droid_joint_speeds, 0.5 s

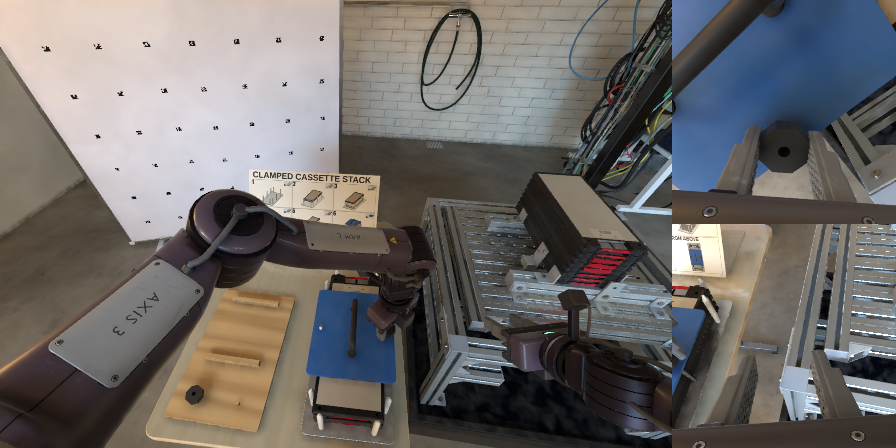R joints 93 103 -122 138 -15 -29 -95, 441 -287 217, 75 16 -65, 21 -98 0, 41. L joints 88 -11 -119 62 -63 11 30, 483 -88 83, 0 0 -100, 69 -73 0, 34. Torso joints 738. Base. Camera 137 4 721, 74 6 -67, 8 -100 0

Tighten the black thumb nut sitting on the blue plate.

[0.04, 0.00, -0.06, -0.01, 0.02, 0.00, -0.03, 0.63, 0.05, -0.02, -0.10, 0.04, 0.09, 0.06, -2.04, 1.00, 0.006, 0.000, 0.000, 0.000]
